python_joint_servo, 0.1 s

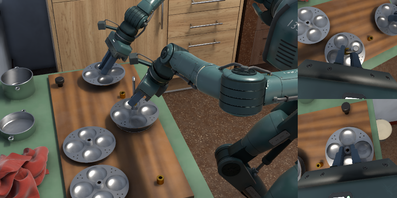R joints 103 40 -121 87 -103 39 42, 631 -211 840, 56 15 -82, 26 -96 0, 20. L joints 101 24 -109 102 -115 55 65, 539 13 872, 52 -24 -82, -42 -91 0, 17. Torso joints 297. Base. Camera 581 986 1611, -7 -79 -60, -100 9 0
right.servo_j([1.800, 0.699, -2.119, 1.522, -1.794, 0.673, 0.736])
right.gripper.move(0.020)
left.servo_j([1.767, 0.414, -1.902, 1.772, -2.011, 0.958, 1.132])
left.gripper.move(0.017)
torso.move(0.297)
base.move(0.000, 0.000, 0.000)

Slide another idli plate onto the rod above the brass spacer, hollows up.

right.servo_j([1.830, 0.702, -2.110, 1.540, -1.774, 0.701, 0.731])
right.gripper.move(0.000)
left.servo_j([1.742, 0.408, -1.916, 1.768, -2.046, 0.945, 1.152])
left.gripper.move(0.000)
torso.move(0.296)
